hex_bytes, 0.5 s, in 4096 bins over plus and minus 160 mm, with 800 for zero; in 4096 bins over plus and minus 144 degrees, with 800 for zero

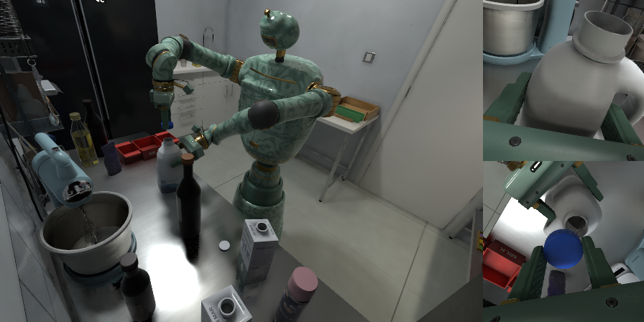R -232 359 739, -1 100 0, 10 0 -99, 40. L -222 496 709, -78 30 -55, -58 0 81, 71. Base. Camera 655, 6 56 83, 99 -11 0

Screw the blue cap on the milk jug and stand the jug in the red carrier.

8048C88048008007A9FE1800800800800800800695800800800
